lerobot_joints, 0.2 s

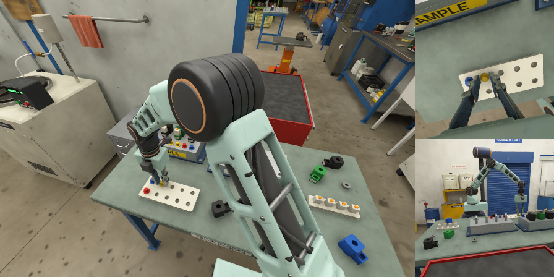R joints -53 39 8 95 -7 48 63, 304 449 40, -1 -1 -100, 0 -100 1, 28. Torso joints 399. Base. Head 17 44. Camera -1 159 640, 69 21 -69, 29 -96 0
{"j1.pos": -52.7, "j2.pos": 38.7, "j3.pos": 8.0, "j4.pos": 94.7, "j5.pos": -6.5, "j6.pos": 47.7, "j7.pos": 63.3, "grip.pos": 20, "t1.pos": 399.0, "forward.pos": 0.0, "left.pos": 0.0, "turn_left.pos": 0.0, "pan.pos": 16.7, "tilt.pos": 43.7}

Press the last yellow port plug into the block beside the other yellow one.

{"j1.pos": -52.7, "j2.pos": 38.7, "j3.pos": 8.0, "j4.pos": 94.7, "j5.pos": -6.5, "j6.pos": 47.6, "j7.pos": 63.4, "grip.pos": 20, "t1.pos": 399.0, "forward.pos": -0.1, "left.pos": 0.0, "turn_left.pos": 0.0, "pan.pos": 16.7, "tilt.pos": 43.7}
